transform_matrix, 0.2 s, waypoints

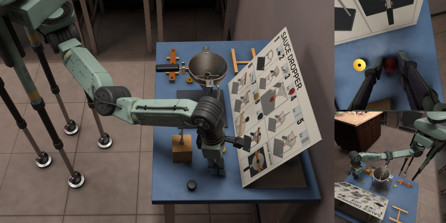R 932 -159 905, 21 5 -98, 25 -97 0, 29. Base. Camera 1066 -688 1859, -31 53 -79, 88 48 -3
matrix: 0.946 0.245 0.212 0.932 0.240 -0.969 0.053 -0.159 0.218 0.001 -0.976 0.905; gripper: 0.029
base: 0.000 0.000 0.000

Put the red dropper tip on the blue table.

matrix: 0.946 0.245 0.213 0.932 0.240 -0.969 0.053 -0.159 0.219 0.001 -0.976 0.905; gripper: 0.020
